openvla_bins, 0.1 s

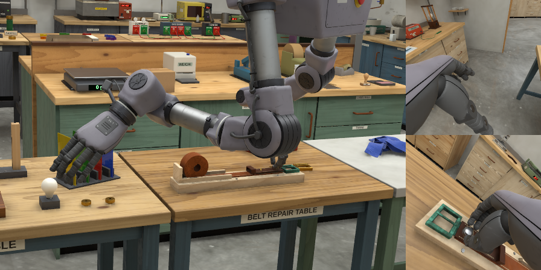R 243 91 2103, -6 96 26, 42 26 -87, 20, tips 15 30 124, 22 65 125, 5 64 126, -12 43 56, -28 40 51. L -280 62 1386, -49 76 43, 44 -21 87, 96, tips 15 12 123, 26 -105 124, 5 -106 125, -16 -106 122, -40 -102 103. Base. Camera 682, 6 -96 -26

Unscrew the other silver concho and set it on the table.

128 127 128 126 166 138 78 128 126 128 128 129 128 128 130 128 128 128 130 128 128 130 128 128 128 128 128 128 255 128 128 128 128 128 128 128 128 128 128 128 128 128 128 128 128 128 128
